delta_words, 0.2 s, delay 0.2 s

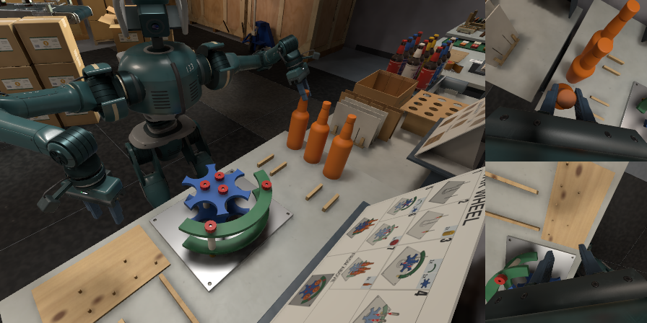R -305 509 379, -1 100 1, -97 -1 24, 48. L 278 472 969, 45 85 -27, -51 0 -86, 30. Base. Camera 724, 2 65 76, 100 -3 0

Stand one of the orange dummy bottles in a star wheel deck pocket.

L up 9 near 1 tipaway 0 close 30
